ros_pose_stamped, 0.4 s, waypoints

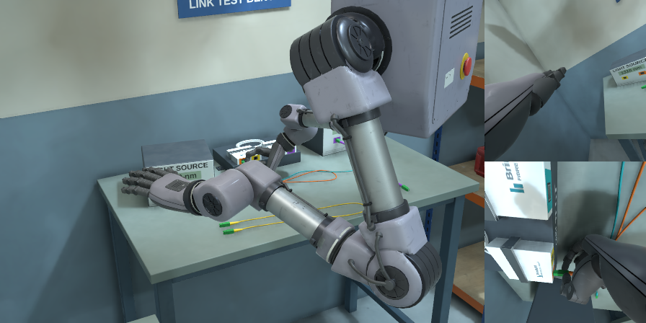R 617 -358 47, 86 49 -10, -18 12 -98, 0, tips 13 37 108, 22 55 110, 5 46 62, -12 43 56, -28 40 51. L 384 249 226, 51 -15 -85, -85 5 -52, 29, tips 56 -104 74, 30 -143 97, 5 -153 102, -20 -145 97, -44 -122 85. Base. Camera -346 1007 789, 53 -75 -40, -82 -57 -3
right_pose: {position: {x: 0.6172, y: -0.3583, z: 0.0466}, orientation: {x: -0.602, y: 0.434, z: -0.277, w: 0.610}}
right_gripper: {position: 0.0000}
right_thumb: {thumb_x: 0.0129, thumb_y: 0.0375, thumb_z: 0.1081}
right_index: {index_x: 0.0216, index_y: 0.0552, index_z: 0.1097}
right_middle: {middle_x: 0.0050, middle_y: 0.0456, middle_z: 0.0621}
right_ring: {ring_x: -0.0118, ring_y: 0.0432, ring_z: 0.0559}
right_little: {little_x: -0.0277, little_y: 0.0400, little_z: 0.0510}
left_pose: {position: {x: 0.3839, y: 0.2489, z: 0.2257}, orientation: {x: -0.648, y: 0.709, z: -0.237, w: 0.145}}
left_gripper: {position: 0.0291}
left_thumb: {thumb_x: 0.0559, thumb_y: -0.1041, thumb_z: 0.0739}
left_index: {index_x: 0.0303, index_y: -0.1429, index_z: 0.0969}
left_middle: {middle_x: 0.0050, middle_y: -0.1533, middle_z: 0.1021}
left_ring: {ring_x: -0.0201, ring_y: -0.1447, ring_z: 0.0974}
left_little: {little_x: -0.0443, little_y: -0.1220, little_z: 0.0848}
base: {forward: 0.0000, left: 0.0000, turn_left: 0.000}

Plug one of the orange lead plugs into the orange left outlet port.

right_pose: {position: {x: 0.6212, y: -0.3602, z: 0.0497}, orientation: {x: -0.602, y: 0.434, z: -0.278, w: 0.610}}
right_thumb: {thumb_x: 0.0198, thumb_y: 0.0636, thumb_z: 0.0902}
right_index: {index_x: 0.0196, index_y: 0.0312, index_z: 0.0897}
right_middle: {middle_x: 0.0050, middle_y: 0.0456, middle_z: 0.0620}
right_ring: {ring_x: -0.0117, ring_y: 0.0432, ring_z: 0.0553}
right_little: {little_x: -0.0277, little_y: 0.0405, little_z: 0.0505}
left_pose: {position: {x: 0.3845, y: 0.2486, z: 0.2259}, orientation: {x: -0.647, y: 0.710, z: -0.236, w: 0.146}}
left_gripper: {position: 0.0286}
left_thumb: {thumb_x: 0.0553, thumb_y: -0.1039, thumb_z: 0.0737}
left_index: {index_x: 0.0302, index_y: -0.1428, index_z: 0.0974}
left_middle: {middle_x: 0.0050, middle_y: -0.1534, middle_z: 0.1024}
left_ring: {ring_x: -0.0198, ring_y: -0.1448, ring_z: 0.0972}
base: {forward: 0.0001, left: -0.0001, turn_left: 0.000}
